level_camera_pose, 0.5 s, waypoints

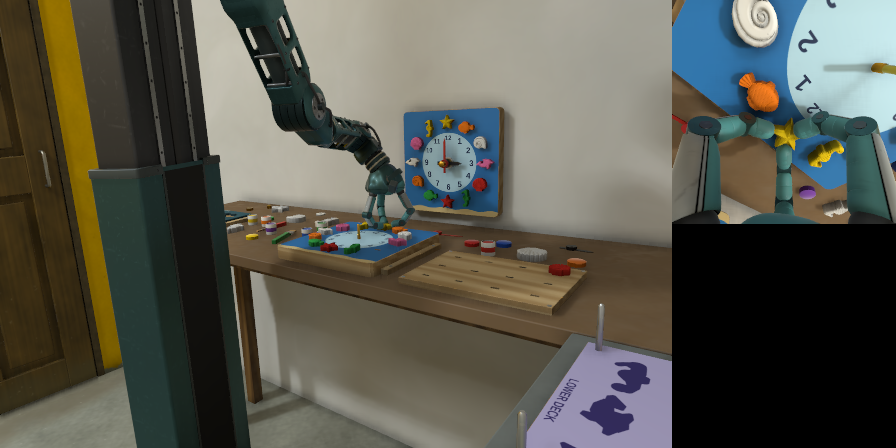R 111 292 1197, 1 100 1, -92 1 39, 25, tips 0 -21 134, 18 10 134, -18 10 135. Base. Camera 325, -1 22 97, 100 6 0
R528573549501600501408501539025t500500500i500500500m500500500 B500500500

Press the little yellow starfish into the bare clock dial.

R528572549500600500408500539010t500520486i474486478m527486477
